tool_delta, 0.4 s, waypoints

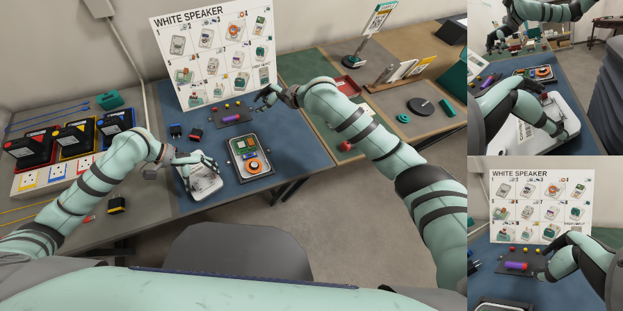R 75 439 423, -69 72 -5, -8 0 100, 19, tips 13 17 104, 13 62 106, 5 36 62. L -96 495 181, 32 82 -47, -83 0 -56, 81, tips 13 11 103, 18 -89 104, 3 -89 105. Base. Head 4 54. Camera 540, -1 88 47, 100 1 0

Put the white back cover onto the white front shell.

R500500500500500500501t500501500i500500500m500500500 L499500505500500500500t500499500i500502501m500501500 B500500500
